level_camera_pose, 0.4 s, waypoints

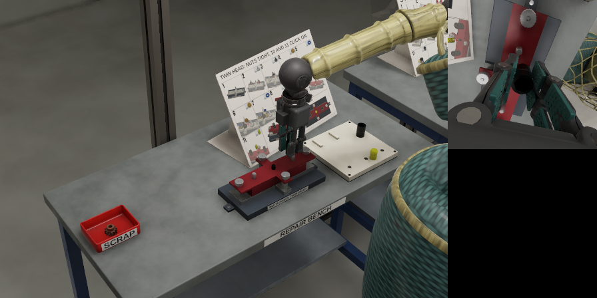R 187 1073 1431, 1 100 0, 59 0 -81, 23. Base. Camera 1211, 0 60 80, 100 0 0
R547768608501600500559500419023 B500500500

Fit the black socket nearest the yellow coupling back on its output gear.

R526769596500600500559500419000
